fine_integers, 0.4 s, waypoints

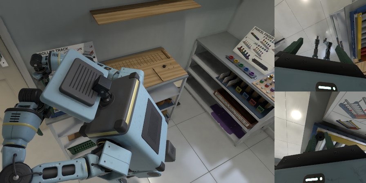R 687 -267 881, 0 0 -100, -36 -93 0, 29. L 413 129 1066, 0 0 -100, 0 -100 0, 110. Base. Camera -65 526 1880, 7 -66 -75, -98 -18 7
68731,-26685,88088,-30856,5722,-10,2888,41277,12913,106564,31405,20,-6,11000,0,0,0

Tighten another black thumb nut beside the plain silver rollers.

68832,-26949,88180,-25308,18702,-25,2557,41280,12868,106568,31409,20,-7,11000,21,14,7
